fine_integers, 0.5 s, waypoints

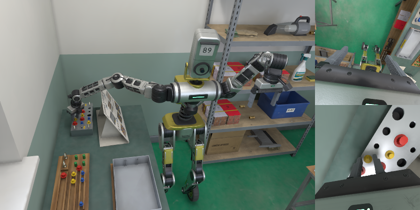R -197 -751 75, -17 -17 -97, -71 71 0, 31. L 437 160 546, 0 0 -100, 0 -100 0, 110. Base. Camera 1209 -537 1109, -80 21 -56, 21 97 7
-19723,-75103,7457,11136,-26935,1377,3108,43722,16036,54558,-31409,6,4,11000,0,0,0

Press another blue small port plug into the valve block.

-19240,-75020,9358,10913,-27104,1395,3214,43719,16039,54560,-31411,4,2,11000,-5,-4,-2
